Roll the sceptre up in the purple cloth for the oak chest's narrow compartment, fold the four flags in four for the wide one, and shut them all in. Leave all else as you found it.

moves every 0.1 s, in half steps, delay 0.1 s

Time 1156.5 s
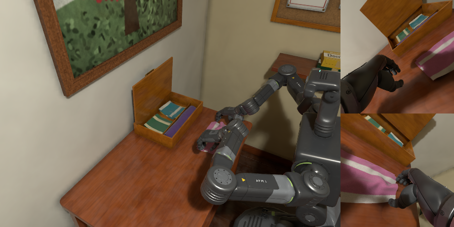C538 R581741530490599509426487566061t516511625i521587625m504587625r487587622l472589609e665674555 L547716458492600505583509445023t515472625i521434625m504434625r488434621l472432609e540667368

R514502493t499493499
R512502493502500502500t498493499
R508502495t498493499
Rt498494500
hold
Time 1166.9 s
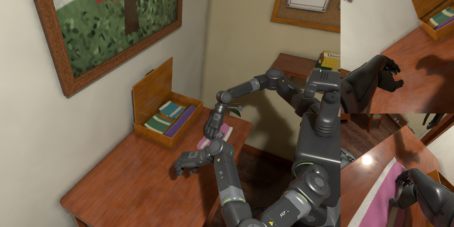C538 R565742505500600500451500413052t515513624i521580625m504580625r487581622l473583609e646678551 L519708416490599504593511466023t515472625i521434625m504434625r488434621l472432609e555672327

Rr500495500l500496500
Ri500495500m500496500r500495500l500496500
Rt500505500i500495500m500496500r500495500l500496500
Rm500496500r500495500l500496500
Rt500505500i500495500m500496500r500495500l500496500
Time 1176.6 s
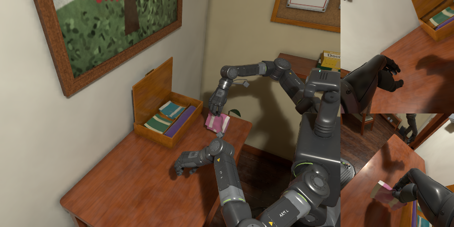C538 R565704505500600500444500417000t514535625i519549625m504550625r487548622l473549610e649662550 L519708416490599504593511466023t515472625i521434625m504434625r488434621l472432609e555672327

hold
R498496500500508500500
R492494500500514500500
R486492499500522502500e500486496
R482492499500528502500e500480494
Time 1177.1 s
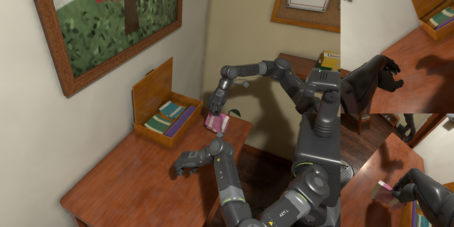C538 R564703505500600500440500420000t514535625i519549625m504550625r487548622l473549610e649661550 L519708416490599504593511466023t515472625i521434625m504434625r488434621l472432609e555672327

R482492501500530500500
R480492501500530500500
R480490501500532500500
R480492499502530500500
R480492499502530502500
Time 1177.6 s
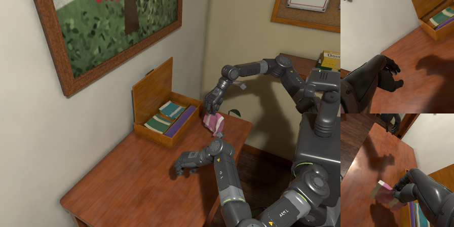C538 R558702505500600500421500439000t514535625i519549625m504550625r487548622l473549610e649656548 L519708416490599504593511466023t515472625i521434625m504434625r488434621l472432609e555672327

R480492501500532502500
R480490501500532500500e493470486
R480492501500530500500e491468483
R480492501500530500500
R480494499500530500500
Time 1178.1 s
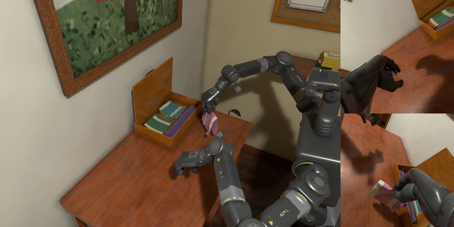C538 R552700505500600500407500463000t514535625i519549625m504550625r487548622l473549610e647649545 L519707416490599504593511466023t515472625i521434625m504434625r488434621l472432609e555671327

R480492501502530500500
R480494501502530502500
R480494499500530502500
R480496499500532500500e478472473
R478496499500532500500e476470468
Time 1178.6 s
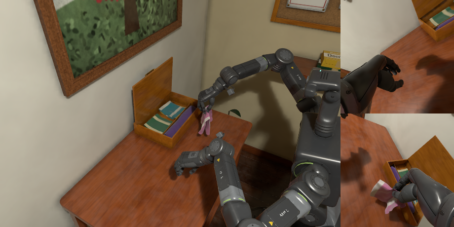C538 R546699505500600500400500490000t514535625i519549625m504550625r487548622l473549610e642643540 L519708416490599504593511466023t515472625i521434625m504434625r488434621l472432609e555671327

R478498499500530500500
R478498499500530500500
R478498499500530502500
R478498501502530502500
R480500501502530500500
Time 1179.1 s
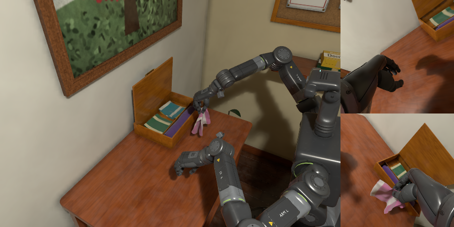C538 R540699505500600500402500519000t514535625i519549625m504550625r487548622l473549610e636637532 L519708416490599504593511466023t515472625i521434625m504434625r488434621l472432609e555671327

R482500499500526500500
R488498499500518500500
hold
hold
hold
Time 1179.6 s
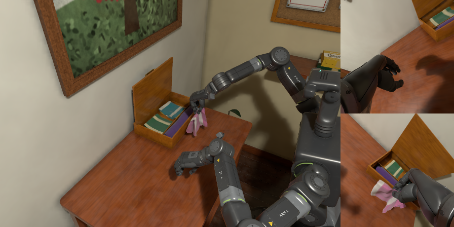C538 R535699505500600500407500537000t514535625i519549625m504550625r487548622l473549610e630635526 L519708416490599504593511466023t515472625i521434625m504434625r488434621l472432609e555671327

R502498500
hold
hold
R504498500500502500500
Re498494494
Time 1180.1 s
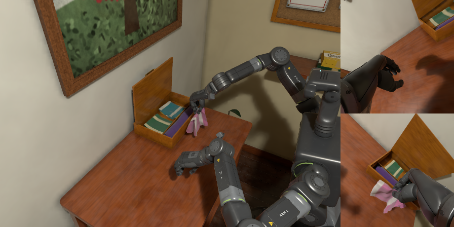C538 R535699505500600500407500537000t514535625i519549625m504550625r487548622l473549610e630635526 L519708416490599504593511466023t515472625i521434625m504434625r488434621l472432609e555671327

hold
hold
hold
hold
R502498502
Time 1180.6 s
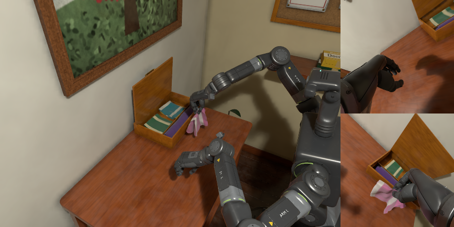C538 R535699505500600500407500538000t514535625i519549625m504550625r487548622l473549610e630634525 L519708416490599504593511466023t515472625i521434625m504434625r488434621l472432609e555671327

hold
hold
hold
hold
hold
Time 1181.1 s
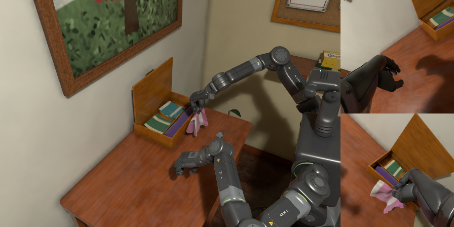C538 R535699505500600500407500538000t514535625i519549625m504550625r487548622l473549610e630634525 L519708416490599504593511466023t515472625i521434625m504434625r488434621l472432609e555671327

hold
R498500498500494500500
R494500498500486500500
R488502495500480500500
R484502493500476502500
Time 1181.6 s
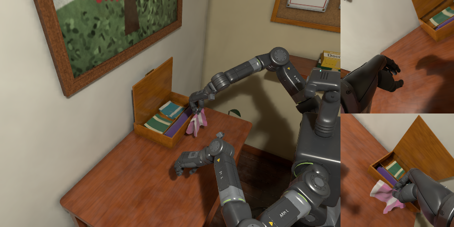C538 R534700504501600501405500532000t514535625i519549625m504550625r487548622l473549610e630635526 L519708416490599504593511466023t515472625i521434625m504434625r488434621l472432609e555671327

R483504491498472502500
R482504495498472500500
R482506497500472500500
R480504501500474502500
R478504507500484502500e484522501
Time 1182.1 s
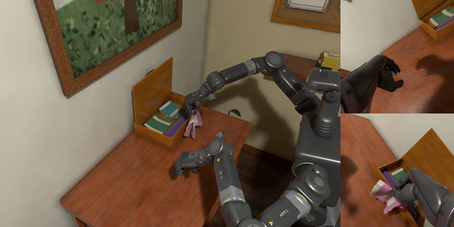C538 R528701503500600500400500507000t514535625i519549625m504550625r487548622l473549610e627642529 L519708416490599504593511466023t515472625i521434625m504434625r488434621l472432609e555671327

R475506514500494504500e480516495
R475506518500502504500
R477506523500506504500
R478506527500508504500
R480506527500508504500
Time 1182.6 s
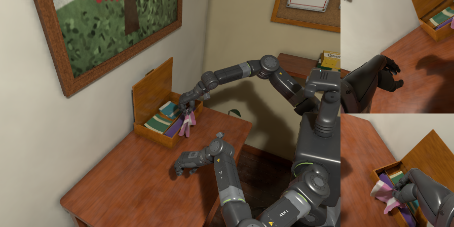C538 R521703507498600500400498505000t514535625i519549625m504550625r487548622l473549610e622647529 L519708416490599504593511466023t515472625i521434625m504434625r488434621l472432609e555671327

R480508527502512504500
R480510527502518504500
R480510527502520504500
R480508527500520506500
R485508521500516504500e487500485
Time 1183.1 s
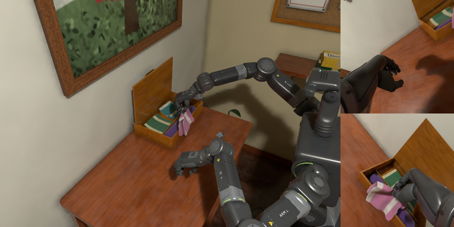C538 R515706514495600501402495518000t514535625i519549625m504550625r487548622l473549610e619650527 L519708416490599504593511466023t515472625i521434625m504434625r488434621l472432609e555671327

R491506515502512502500
R496500508502508502500
hold
hold
hold
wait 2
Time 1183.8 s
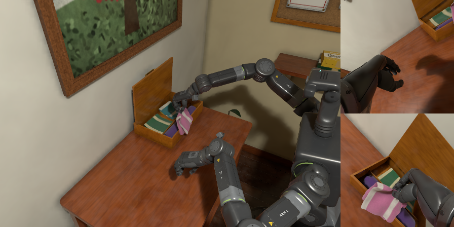C538 R513708517493600502404493526000t514535625i519549625m504550625r487548622l473549610e617649524 L519708416490599504593511466023t515472625i521434625m504434625r488434621l472432609e555671327

R496502506500502502500
R487508509500504504500
R477514515502508504500
R471518518504510506500
R467520518504510508500
R467520518502510508500e475540488
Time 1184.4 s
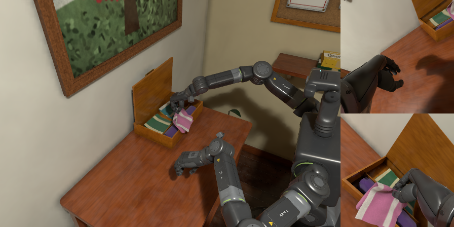C538 R508711519490599504405490531000t514535625i519549625m504550625r487548622l473549610e613653522 L519708416490599504593511466023t515472625i521434625m504434625r488434621l472432609e555671327

R467518518502512508500e471548488
R469520520504512508500e473548486
R467522518505510510500
R469524518505508512500
R471524518505506512500
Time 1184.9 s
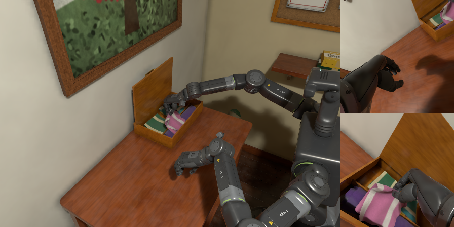C538 R498717524484598508410482540000t514535625i519549625m504550625r487548622l473549610e606663518 L519708416490599504593511466023t515472625i521434625m504434625r488434621l472432609e555671327

R473522518505504514500
R479518515505502512500
R485514511505502508500e493532492
R494506506
hold
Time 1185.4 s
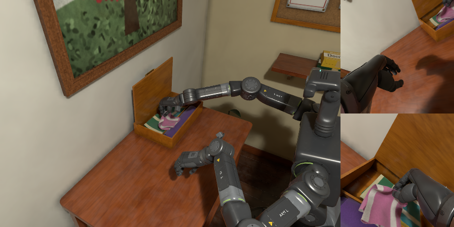C538 R490722529475596513414472541000t514535625i519549625m504550625r487548622l473549610e603671515 L519708416490599504593511466023t515472625i521434625m504434625r488434621l472432609e555671327

hold
R504496500500500502500
hold
hold
hold
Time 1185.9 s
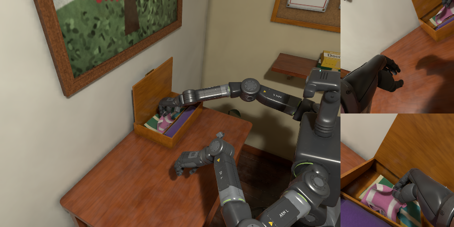C538 R490723529474596513414471542000t514535625i519549625m504550625r487548622l473549610e602672515 L519708416490599504593511466023t515472625i521434625m504434625r488434621l472432609e555671327

hold
R504498500
hold
R504498502
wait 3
R500500502502502502500
R496504504502502504500
R490508507504502508500
R487510511505502510500
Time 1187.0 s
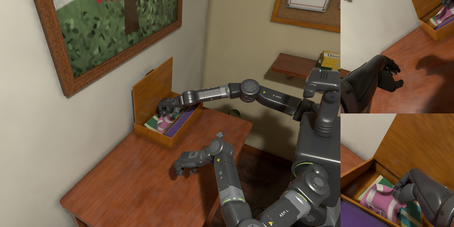C538 R489724530472595514415469542000t514535625i519549625m504550625r487548622l473549610e602673514 L519708416490599504593511466023t515472625i521434625m504434625r488434621l472432609e555671327

R485514511507504512500
R485512511507504512500
R485512511505502512500
R485514511505502512500
R485516511505502512500
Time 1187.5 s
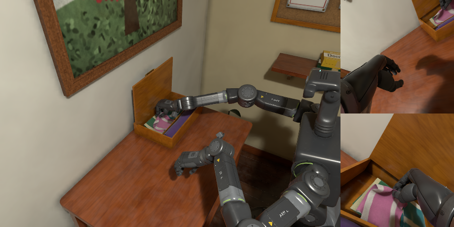C538 R484728533463591520420458542000t514535625i519549625m504550625r487548622l473549610e600679511 L519708416490599504593511466023t515472625i521434625m504434625r488434621l472432609e555671327

R487516509505500512500
R492512507505500510500
R496506506504500506500
R500502502502500504500
hold
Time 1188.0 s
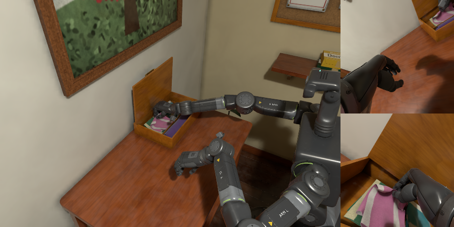C538 R480731535456587524424450541000t514535625i519549625m504550625r487548622l473549610e597686506 L519708416490599504593511466023t515472625i521434625m504434625r488434621l472432609e555671327

R504498500
hold
hold
hold
Rt503522492i500490496m501496497r500501500l499501500e502510502
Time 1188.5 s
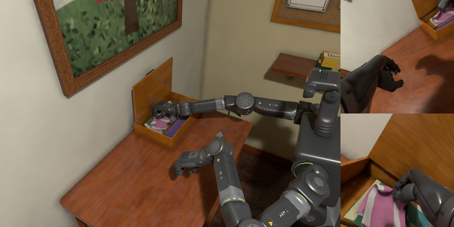C538 R480731535455586524424449540000t514535625i519549625m504550625r487548622l473549610e597687505 L519708416490599504593511466023t515472625i521434625m504434625r488434621l472432609e555671327

R504496500502500502500t502511496i501501500m500503499r500507500l498508501
R506498502502500504500t501500499i501508500m500510500r500510500l499510500
R506496498502500506500t501497500i501507500m500511501r500512500l500510500
R506494500504500506500t501495501i501511499m500510501r501508499
R504496500504500504500i501509500m500504500r501505500l501506499
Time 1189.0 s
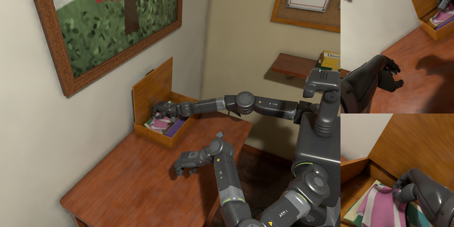C538 R480731535453584525425446540008t515535624i520555625m504560625r487559622l472559610e598687507 L519708416490599504593511466023t515472625i521434625m504434625r488434621l472432609e555671327

R504496500502500504500t500498500i500506500r500502500
Ri500501501
Ri500499500l500501500
Ri500499500
hold
hold
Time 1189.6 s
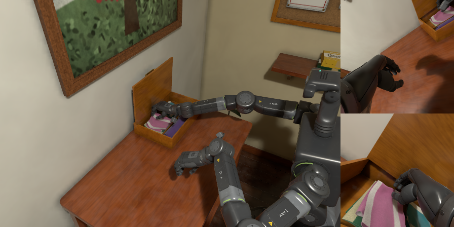C538 R480731535451583526427444539015t515532624i521561625m504562625r487562622l473564609e598687508 L519708416490599504593511466023t515472625i521434625m504434625r488434621l472432609e555671327

R504496500502500504500
R504492500504500506500
R502490502505500508500
R502486502505500510500
R502490502505500510500
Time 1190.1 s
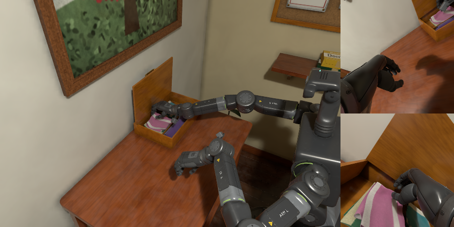C538 R479729535447580529429440537015t515532624i521561625m504562625r487562622l472564609e599687509 L519708416490599504593511466023t515472625i521434625m504434625r488434621l472432609e555671327

R502490502504500508500
hold
R504496500500500502500
hold
hold
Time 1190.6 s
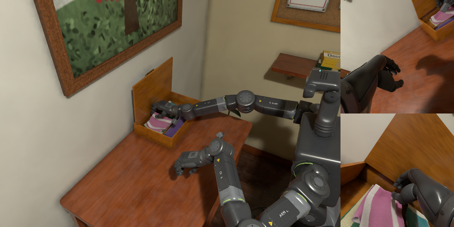C538 R479728536443577530432436536015t515532624i521561625m504562625r487562622l472564609e599687510 L519708416490599504593511466023t515472625i521434625m504434625r488434621l472432609e555671327

R504482498500500498500
R508464498498500496500
R520444503496500496500
R532436506496500494500
R541434511496498492500
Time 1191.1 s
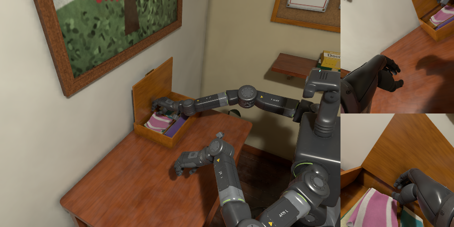C538 R481720536445579529431438537015t515532624i521561625m504562625r487562622l473564609e601682514 L519708416490599504593511466023t515472625i521434625m504434625r488434621l472432609e555671327

R545438513496496492500
R549440515495496492500
R549440515495498492500
R547440515496498494500
R547440519496498494500
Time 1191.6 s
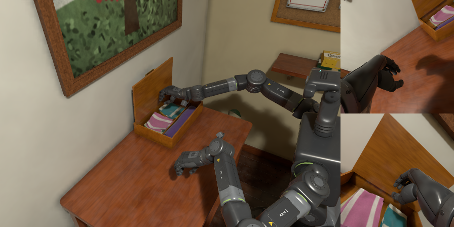C538 R493705539450583525426444537015t515532624i521561625m504562625r487562622l472564609e612667526 L519708416490599504593511466023t515472625i521434625m504434625r488434621l472432609e555671327

R547444525498498498500e544456527
R546446531502500504500
R544448537504502506500
R544448541504502506500
R542448539504502508500
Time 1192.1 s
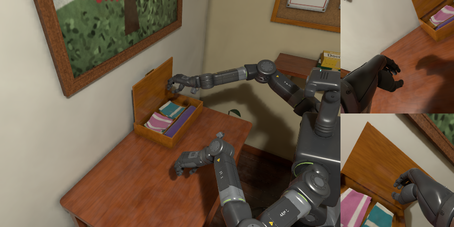C538 R504691546449582526427443537015t515532624i521561625m504562625r487562622l472564609e624657535 L519708416490599504593511466023t515472625i521434625m504434625r488434621l472432609e555671327

R542448539504502508500
R542448539504502508500e543480519
R542450539504502506500
R534458530504502506500
R525470522
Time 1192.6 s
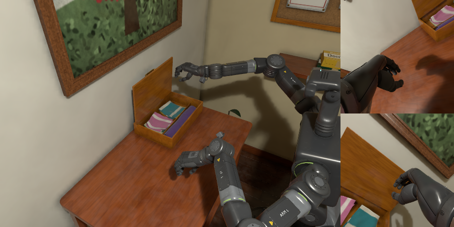C538 R514677557444577530431437536015t515532624i521561625m504562625r487562622l472564609e636652541 L519707416490599504593511466023t515472625i521434625m504434625r488434621l472432609e555671327

R513484511
R506492504
hold
hold
R498492502500502502500t500494500i500506500m500505500r500506500l500506500
R492486505502502504500t500489500i500512500m500511500r500510500l500511500
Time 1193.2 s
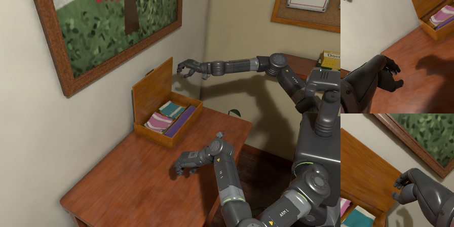C538 R516675559444577530432436536015t515532624i521561625m504562625r487562622l472564609e639651542 L519708416490599504593511466023t515472625i521434625m504434625r488434621l472432609e555671327

R486482507t500484500i500517500m500515500r500515500l500513500
R481478509502502504500t500486500i500514500m500514500r500514500l501511500
R479474513502504504500l500507500
R479474513504502504500l500505500
R479476513504502504500l500503500
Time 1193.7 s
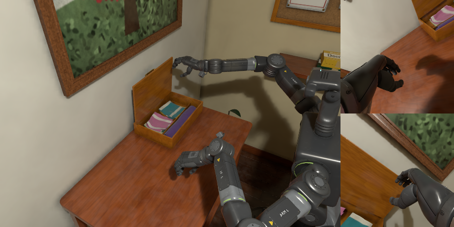C538 R512670561442575532435434537050t515515624i521579625m504579625r487579622l473579609e635651540 L519708416490599504593511466023t515472625i521434625m504434625r488434621l472432609e555671327

R477480513502502506500l500502500
R475482514502502504500
R473486514502502504500
R473490516e461504476
R471494516e462506472
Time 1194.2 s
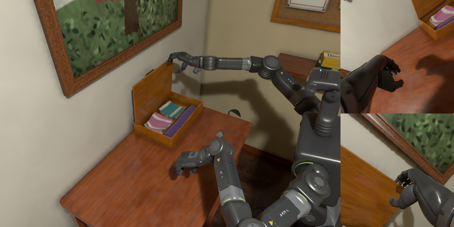C538 R505665565440572535438431536052t515513624i521580625m504581625r487581622l473583609e628652536 L519708416490599504593511466023t515472625i521434625m504434625r488434621l472432609e555671327

R471494516502500502500e458510471
R471500516
R473500518
R473502516
R477498513
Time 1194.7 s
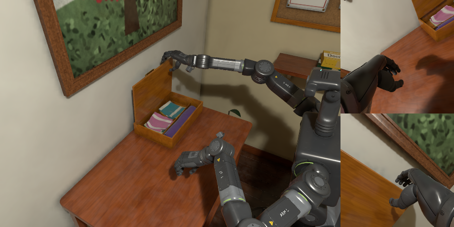C538 R496665570440571535438430536052t515513624i521580625m504581625r487581622l473583609e617655528 L519708416490599504593511466023t515472625i521434625m504434625r488434621l472432609e555671327

R483496509502500502500
hold
R502498502
hold
hold
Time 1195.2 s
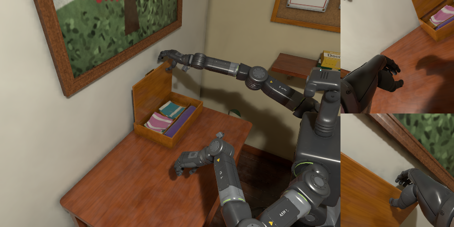C538 R492665572439571536439429535052t515513624i521580625m504581625r487581622l473583609e610660522 L519708416490599504593511466023t515472625i521434625m504434625r488434621l472432609e555671327

hold
hold
hold
R506500498
hold
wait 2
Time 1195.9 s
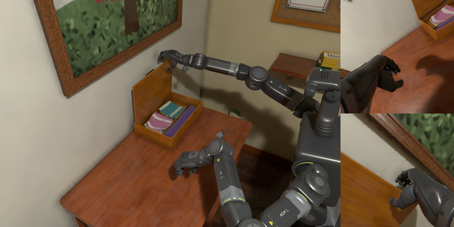C538 R492666572439571536439429535052t515513624i521580625m504581625r487581622l473583609e611659523 L519708416490599504593511466023t515472625i521434625m504434625r488434621l472432609e555671327

R504500498t500503500i500497500m500497500r500497500l500497500
R504502498t500509500i500492500m500492500r500491500l500491500
R504508500t500502500i500498500m500498500r500494500l500495500
R506510500t501511498i500495499m500498499r500495500l500495500
R506512500t500501500i500498500m500498500r500498500
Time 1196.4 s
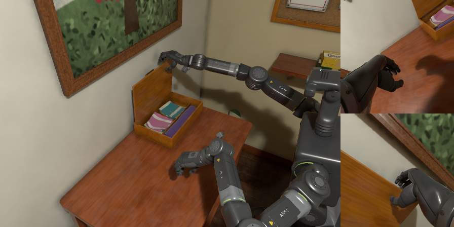C538 R492667572439571536439429535043t515518624i521576625m504576625r487574622l473576609e611660523 L519708416490599504593511466023t515472625i521434625m504434625r488434621l472432609e555671327

R504510500t500503500i500495500m500495500r500496500l500495500
R504512500t499502501
R504512498i500496500m500496500
R504510500t501508499i500496500
R504508500t502522493i500488497m500493498
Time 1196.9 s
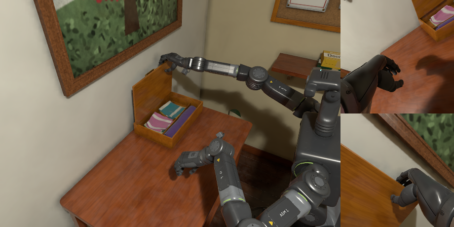C538 R492670572439571536439429535032t515524624i521570625m504571625r487570622l472572609e612661524 L519708416490599504593511466023t515472625i521434625m504434625r488434621l472432609e555671327

Rt503532488i499482495m500491497l500498500
Rt499495502i500502501m500500501l500499500
Rt499489503i500506502l500498500
Rt499487503i501506501m500505502l500497500
R504498500t500491501l500496500
